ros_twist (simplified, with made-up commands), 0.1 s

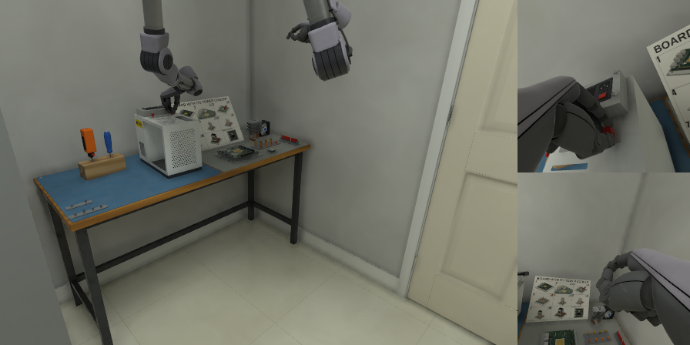R 418 -140 1331, 13 60 -79, 75 46 47, 0, tips 33 78 95, 26 110 121, 5 40 64, -11 38 58, -27 36 55. L 419 468 1024, 7 15 -99, -12 -98 -16, 4, tips 15 -38 124, 22 -60 127, 5 -54 125, -12 -41 58, -27 -39 52. Base. Camera -925 -478 1353, 87 31 -38, 34 -94 1

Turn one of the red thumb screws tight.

right_twist: {linear: {x: 0.000, y: 0.000, z: 0.000}, angular: {x: 0.00, y: 0.00, z: 0.00}}
right_gripper: {position: 0.000}
right_thumb: {thumb_x: 0.000, thumb_y: 0.000, thumb_z: 0.000}
right_index: {index_x: 0.000, index_y: 0.000, index_z: 0.000}
right_middle: {middle_x: 0.000, middle_y: 0.000, middle_z: 0.000}
right_ring: {ring_x: 0.000, ring_y: 0.000, ring_z: 0.000}
right_little: {little_x: 0.000, little_y: 0.000, little_z: 0.000}
left_twist: {linear: {x: -0.005, y: -0.004, z: -0.001}, angular: {x: 0.16, y: 0.32, z: -2.03}}
left_gripper: {position: 0.000}
left_thumb: {thumb_x: 0.000, thumb_y: 0.000, thumb_z: 0.000}
left_index: {index_x: 0.000, index_y: 0.010, index_z: -0.010}
left_middle: {middle_x: 0.000, middle_y: 0.000, middle_z: 0.000}
left_ring: {ring_x: -0.001, ring_y: -0.007, ring_z: -0.013}
left_little: {little_x: 0.000, little_y: 0.000, little_z: 0.000}
cmd_vel: {linear: {x: 0.000, y: 0.000}, angular: {z: 0.00}}
